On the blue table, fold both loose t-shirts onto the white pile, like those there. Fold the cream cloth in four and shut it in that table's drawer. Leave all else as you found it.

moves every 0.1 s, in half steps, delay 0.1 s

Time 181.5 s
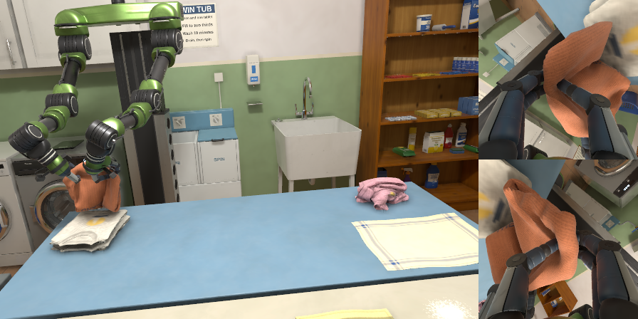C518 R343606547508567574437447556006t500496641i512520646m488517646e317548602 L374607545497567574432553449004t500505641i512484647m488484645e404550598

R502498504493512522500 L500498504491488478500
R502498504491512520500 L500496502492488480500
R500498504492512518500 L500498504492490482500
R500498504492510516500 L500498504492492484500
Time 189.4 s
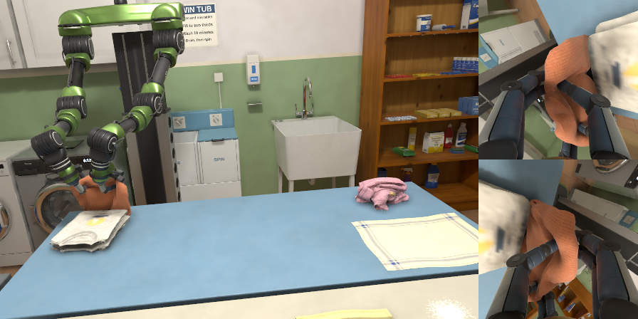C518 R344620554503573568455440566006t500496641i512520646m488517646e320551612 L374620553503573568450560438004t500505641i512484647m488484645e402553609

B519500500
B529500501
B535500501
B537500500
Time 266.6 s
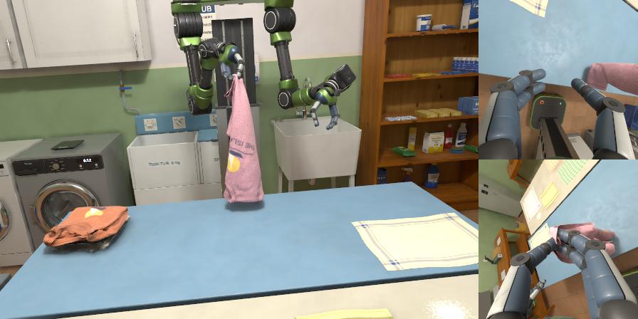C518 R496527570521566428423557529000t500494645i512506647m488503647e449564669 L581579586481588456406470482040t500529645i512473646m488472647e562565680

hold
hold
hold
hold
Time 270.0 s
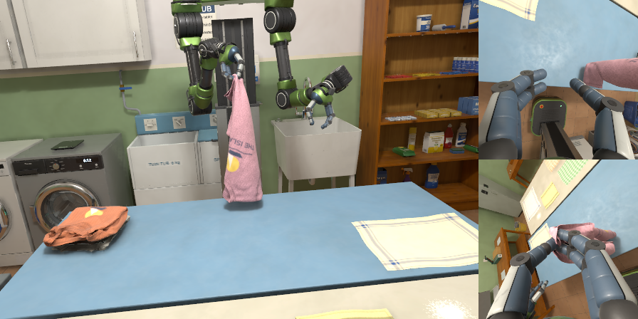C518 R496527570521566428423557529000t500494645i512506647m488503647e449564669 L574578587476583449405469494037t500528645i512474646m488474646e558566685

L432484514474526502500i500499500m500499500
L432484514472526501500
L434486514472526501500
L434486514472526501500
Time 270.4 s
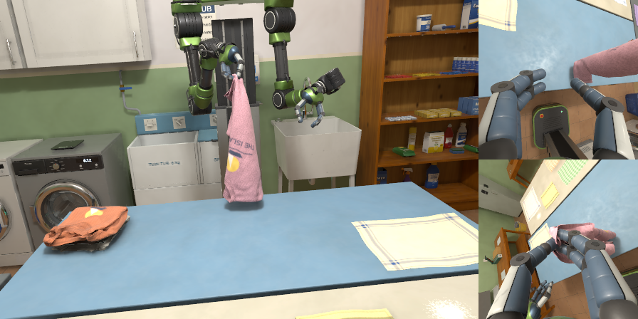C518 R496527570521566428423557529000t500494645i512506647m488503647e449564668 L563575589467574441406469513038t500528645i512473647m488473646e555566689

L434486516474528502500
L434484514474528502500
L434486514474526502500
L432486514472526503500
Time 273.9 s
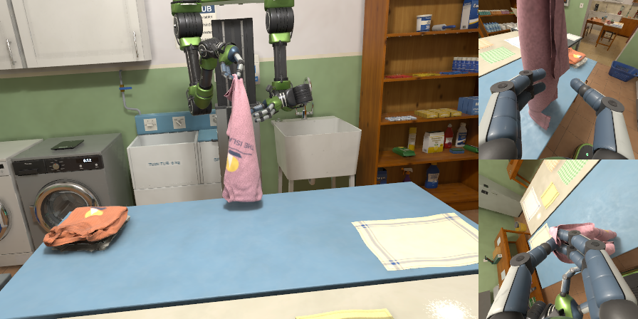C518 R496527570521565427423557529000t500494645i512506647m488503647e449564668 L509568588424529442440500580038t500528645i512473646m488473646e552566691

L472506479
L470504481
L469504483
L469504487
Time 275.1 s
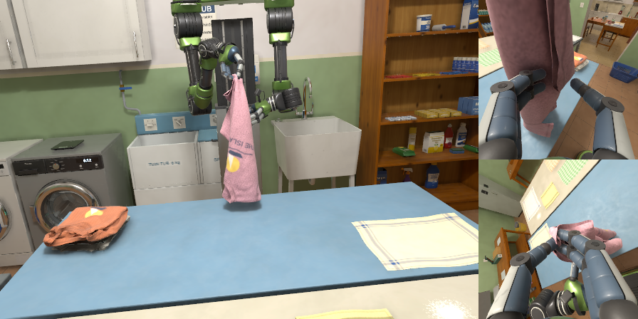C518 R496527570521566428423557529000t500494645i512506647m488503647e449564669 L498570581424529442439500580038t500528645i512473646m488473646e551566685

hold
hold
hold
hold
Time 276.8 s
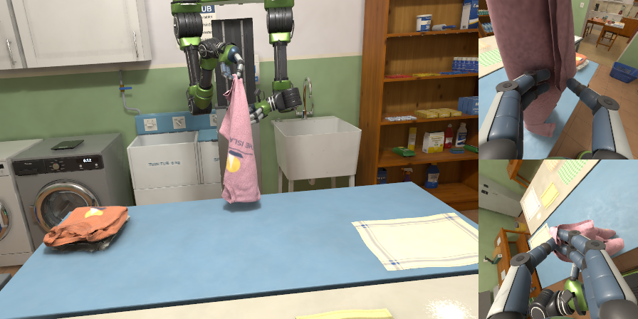C518 R496527570521565428423557529000t500494645i512506647m488503647e449564668 L498570581424529442439500580022t500520645i512481646m488481646e551566685

Lt500495500i500505500m500505500
Lt500495500i500505500m500505500
Lt500495500i500505500m500505500
Lt500495500i500505500m500505500
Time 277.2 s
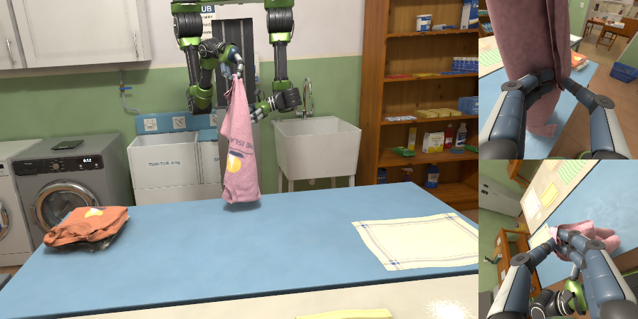C518 R496527570521565428423557529000t500494645i512506647m488503647e449564668 L498570581424529442439500580010t500514645i512486647m488486647e551566685

Lt500495500i500505500m500505500
Lt500495500i500505500m500505500
Lt500495500i500505500m500505500
Lt500495500i500505500m500505500
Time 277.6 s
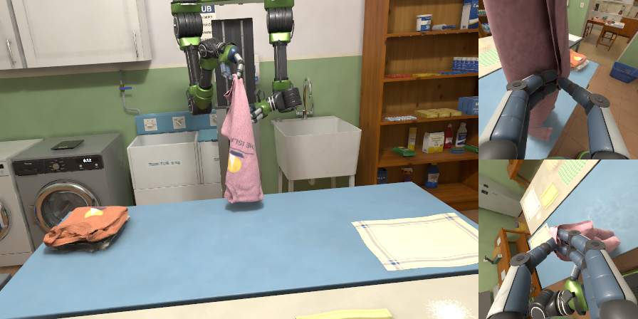C518 R496527570521565428423557529000t500494645i512506647m488503647e449564668 L498570581424529442439500580000t500508645i512492647m488492647e551566685

Lt500495500i500506500m500505500
Lt500495500i500506500m500505500
Lt500497498i500504498m500502499
Lt500486493i500513494m500510495
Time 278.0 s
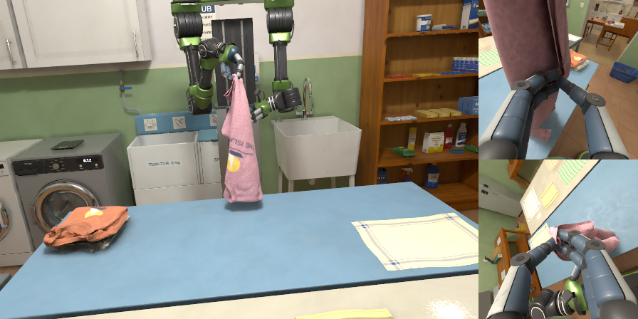C518 R496527570521565428423557529000t500494645i512506647m488503647e449564668 L498570581424529442439500580000t500506647i512493649m488496647e551566685

Lt500476486i500521489m500518491
Lt500471482i500525486m500522488
hold
Lm500519489
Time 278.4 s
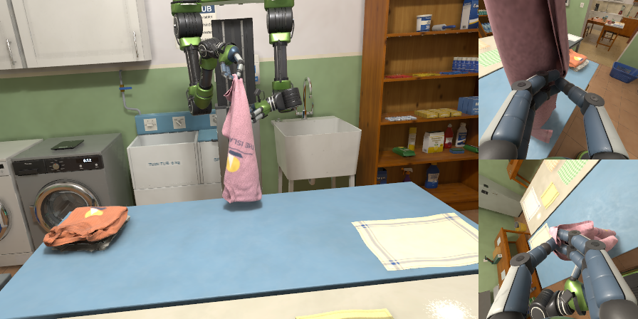C518 R496527570521565428423557529000t500494645i512506647m488503647e449564669 L498570581424529442439500580000t500502645i512494648m488500646e551566685

Lt500475483
hold
hold
Li500524487
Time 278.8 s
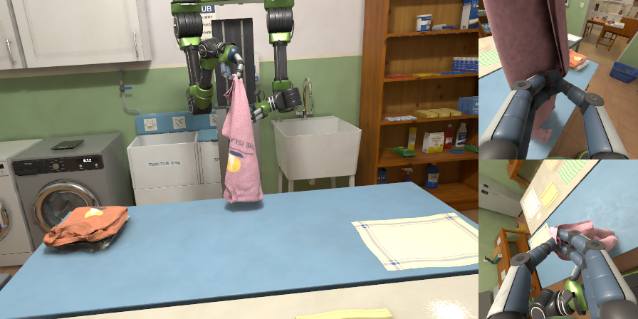C518 R496527570521565428423557529000t500494645i512506647m488503647e449564668 L498570581424529442439500580000t500501644i512495647m488500645e551566685

hold
hold
hold
hold
L502500502
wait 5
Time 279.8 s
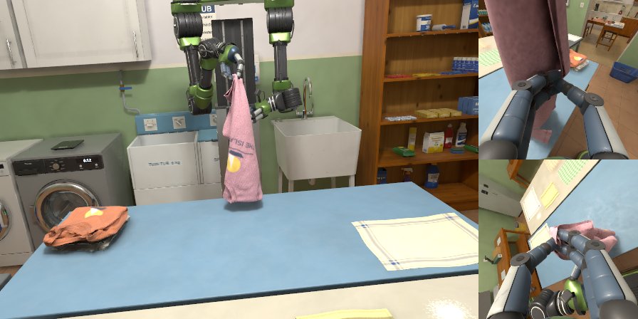C518 R496527570521565428423557529000t500494645i512506647m488503647e449564668 L498570581424529442439500580000t500501644i512495647m488500645e551566685

hold
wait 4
L500496504500502498500t500476485
L499496508500504498500t500484489i500517490m500511493
L499492510500508500500t500504498i500499497m500493499
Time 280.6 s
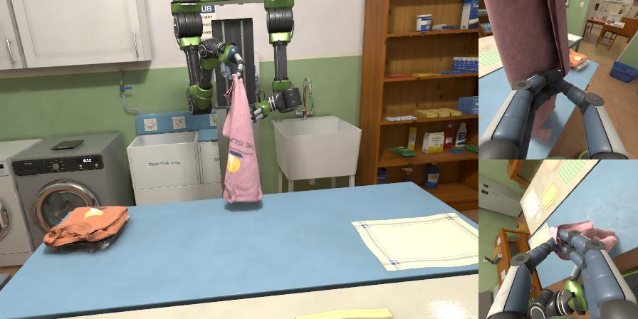C518 R496527570521565428423557529000t500494645i512506647m488503647e449564669 L498570581424530443440500580000t500501644i512495647m488500645e551566685

L499492514500510500500t500517500i500483499m500483500
L499490514500512500500t500523502i500481500m500477502
L499490514500512500500t500524503i500480501
L497490512500514500500t500513501i500490500m500488501
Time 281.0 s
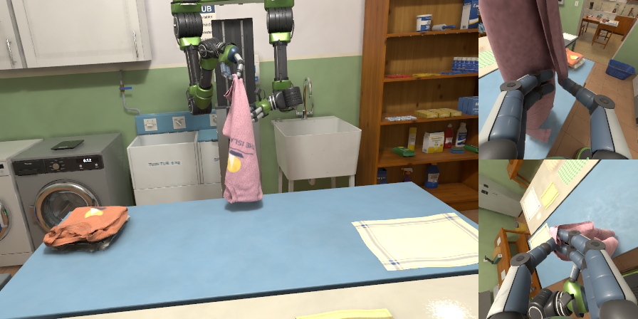C518 R496527570521565428423557529000t500494645i512506647m488503647e449564668 L498569583420530447445500583025t500521645i512479647m488480646e551566683

L495490510500514500500i500496500
L493490507500512500500
L491492505500510500500
L488492503
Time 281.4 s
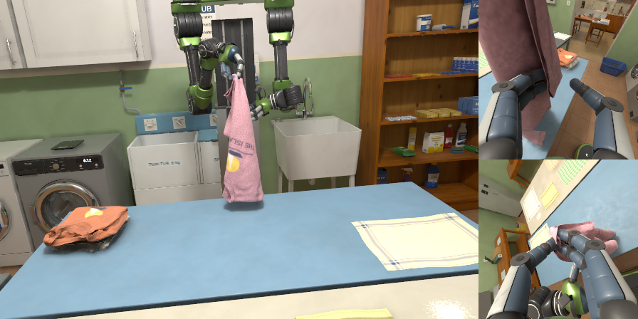C518 R496527570521565428423557529000t500494645i512506647m488503647e449564668 L497568584417530453451500587035t500527645i512475646m488476646e552565681

L486492503
L484492502
L484492502
L482494500
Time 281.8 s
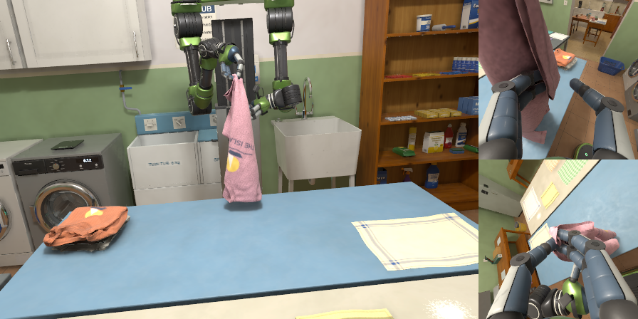C518 R496527570521565428423557529000t500494645i512506647m488503647e449564669 L495567584416530454452500588035t500527645i512475646m488475646e551565680

L482494500
L482496498
L484496498
L486498499
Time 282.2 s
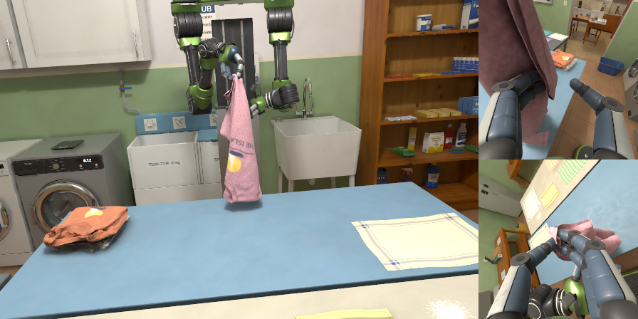C518 R496527570521565428423557529000t500494645i512506647m488503647e449564669 L492566584416530454452500588035t500527645i512475646m488475646e551565679

L488498499
L490498499
L492496499
hold
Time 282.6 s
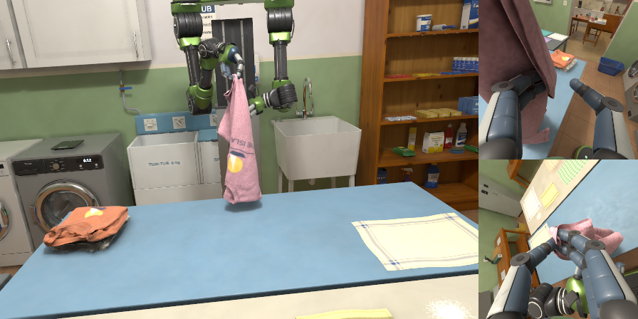C518 R496527570521565428423557529000t500494645i512506647m488503647e449564669 L490566583416530454452500588035t500527645i512475646m488475646e550565678

hold
hold
hold
hold
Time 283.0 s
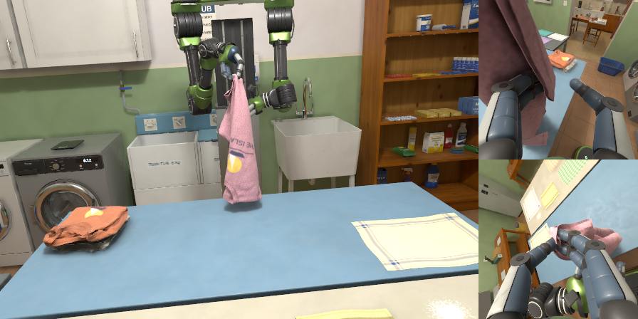C518 R496527570521565428423557529000t500494645i512506647m488503647e449564669 L490566583416530454452500588035t500527645i512475646m488475646e550565678

hold
hold
hold
hold
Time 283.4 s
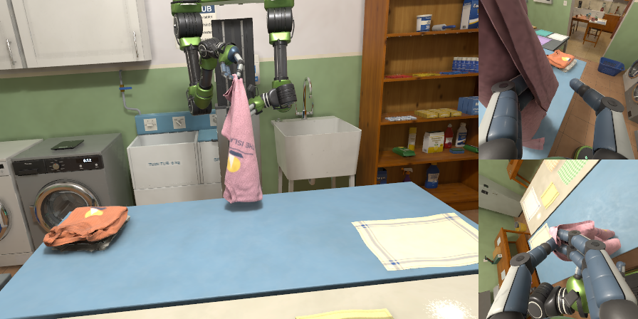C518 R496527570521565428423557529000t500494645i512506647m488503647e449564669 L490566583416530454452500588035t500527645i512475646m488475646e550565678

hold
hold
hold
hold
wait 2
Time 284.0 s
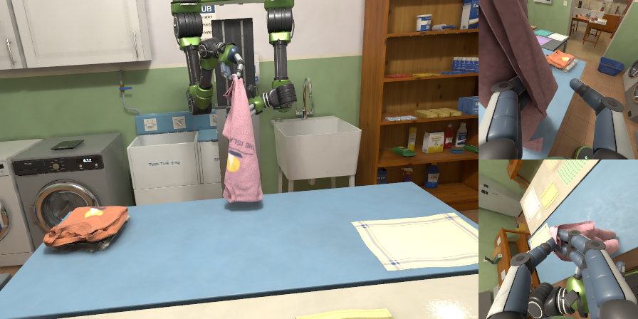C518 R496527570521565428423557529000t500494645i512506647m488503647e449564669 L490566583416530454452500588035t500527645i512475646m488475646e550565678

hold
hold
hold
hold
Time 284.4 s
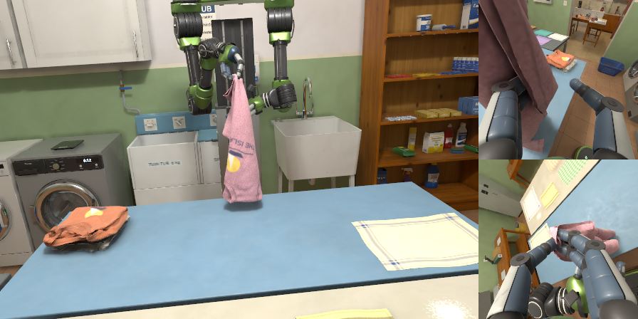C518 R496527570521565428423557529000t500494645i512506647m488503647e449564669 L490566583416530454452500588035t500527645i512475646m488475646e550565678

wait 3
L502500502
L504502502
L508504503
L510504503
L510504503
L510504503
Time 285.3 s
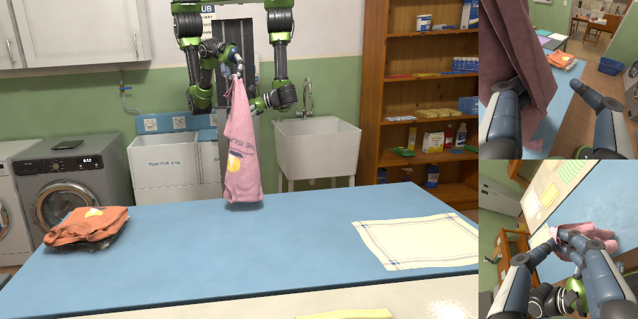C518 R496527570521565428423557529000t500494645i512506647m488503647e449564669 L491566583416530454452500588035t500527645i512475646m488475646e551565678

L510504503
L508504503
L506504503
L506502503
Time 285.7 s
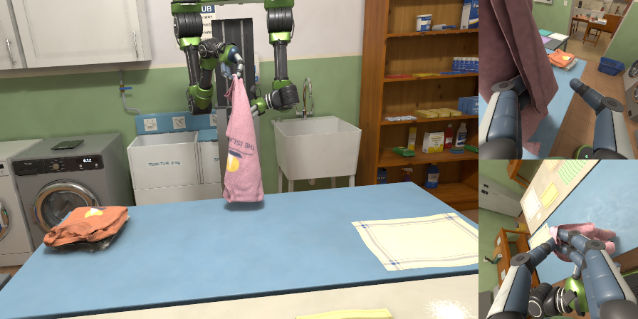C518 R496527570521565428423557529000t500494645i512506647m488503647e449564669 L493567583416530454452500588035t500527645i512475646m488475646e551565679

hold
hold
hold
hold
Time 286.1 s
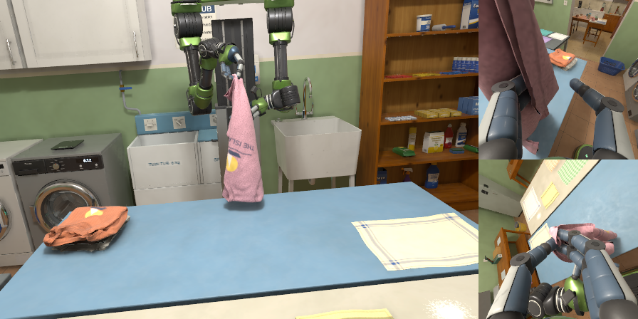C518 R496527570521565428423557529000t500494645i512506647m488503647e449564669 L494567583416530454452500588035t500527645i512475646m488475646e551565679

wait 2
Lt500496500i500505500m500504500
hold
Li500505500m500504500
Lt500496500i500505500m500504500
Lt500496500i500505500m500504500
Li500505500m500504500
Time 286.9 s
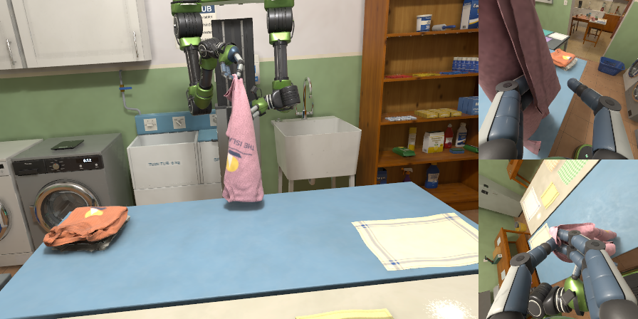C518 R496527570521565428423557529000t500494645i512506647m488503647e449564669 L494567583416530454452500588024t500522645i512481647m488480646e551565679

Lt500496500i500505500m500504500
Lt500496500i500505500m500504500
Li500505500m500504500
Lt500496500i500505500m500504500
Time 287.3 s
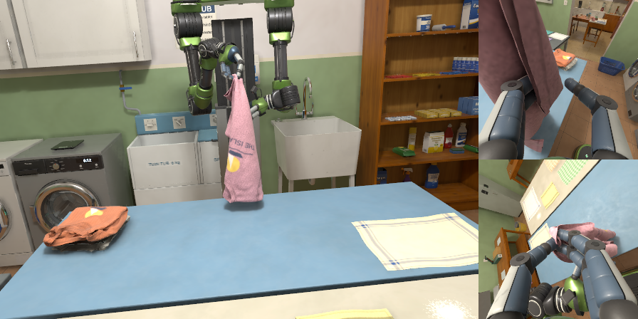C518 R496527570521565428423557529000t500494645i512506647m488503647e449564669 L494567583416530454452500588015t500517645i512486647m488485646e551565679

Lt500496500i500505500m500504500
Li500505500m500505500
Lt500496500i500505500m500505500
Lt500496501i500505500m500505500
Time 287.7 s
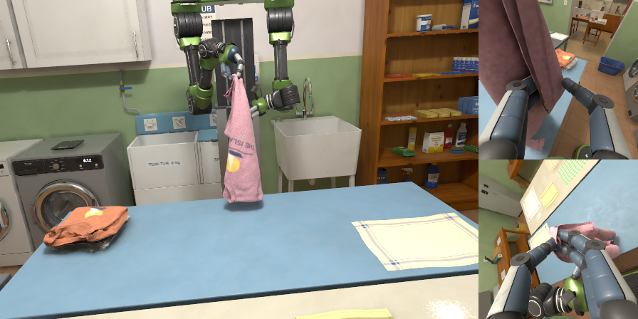C518 R496527570521565428423557529000t500494645i512506647m488503647e449564669 L494567583416530454452500588004t500513645i512492647m488490646e551565679

Li500505500m500505500
Lt500496500i500505500m500505500
Lt500494500i500505500m500505500
Lm500506500
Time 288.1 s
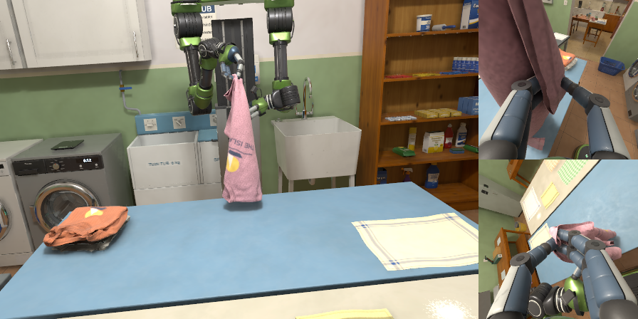C518 R496527570521565428423557529000t500494645i512506647m488503647e449564669 L494567583416530454452500588000t500510646i512496647m488494647e551565679

Lt500497499i500503499m500503499
Lt500487493i500512494m500511495
Lt500477487i500520490m500519490
Lt500470482i500525486m500524487
